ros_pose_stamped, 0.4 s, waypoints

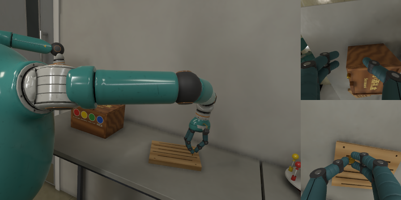R 500 -516 90, -3 4 -100, -55 83 5, 3, tips 0 -12 145, 12 8 147, -12 8 146. L 502 222 175, -3 -27 -96, 99 -14 0, 50, tips 0 34 145, 12 -33 147, -12 -33 147. Base. Camera -352 -644 541, 88 37 -29, 42 -90 12
right_pose: {position: {x: 0.4999, y: -0.5160, z: 0.0904}, orientation: {x: 0.289, y: -0.957, z: -0.024, w: 0.009}}
right_gripper: {position: 0.0028}
right_thumb: {thumb_x: 0.0000, thumb_y: -0.0120, thumb_z: 0.1449}
right_index: {index_x: 0.0115, index_y: 0.0081, index_z: 0.1466}
right_middle: {middle_x: -0.0115, middle_y: 0.0077, middle_z: 0.1460}
left_pose: {position: {x: 0.5015, y: 0.2218, z: 0.1754}, orientation: {x: 0.748, y: 0.649, z: -0.103, w: 0.092}}
left_gripper: {position: 0.0499}
left_thumb: {thumb_x: 0.0000, thumb_y: 0.0341, thumb_z: 0.1452}
left_index: {index_x: 0.0115, index_y: -0.0329, index_z: 0.1469}
left_middle: {middle_x: -0.0115, middle_y: -0.0328, middle_z: 0.1465}
base: {forward: 0.0000, left: 0.0000, turn_left: 0.000}

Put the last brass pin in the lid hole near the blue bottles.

right_pose: {position: {x: 0.4986, y: -0.3744, z: 0.1295}, orientation: {x: 0.423, y: -0.905, z: -0.027, w: 0.013}}
right_gripper: {position: 0.0000}
right_thumb: {thumb_x: 0.0000, thumb_y: -0.0072, thumb_z: 0.1429}
right_index: {index_x: 0.0115, index_y: 0.0034, index_z: 0.1449}
right_middle: {middle_x: -0.0115, middle_y: 0.0049, middle_z: 0.1450}
left_pose: {position: {x: 0.5013, y: 0.2219, z: 0.1751}, orientation: {x: 0.748, y: 0.649, z: -0.103, w: 0.092}}
left_gripper: {position: 0.0497}
left_thumb: {thumb_x: 0.0000, thumb_y: 0.0342, thumb_z: 0.1452}
left_index: {index_x: 0.0115, index_y: -0.0327, index_z: 0.1461}
left_middle: {middle_x: -0.0115, middle_y: -0.0329, middle_z: 0.1465}
base: {forward: 0.0002, left: -0.0001, turn_left: 0.000}
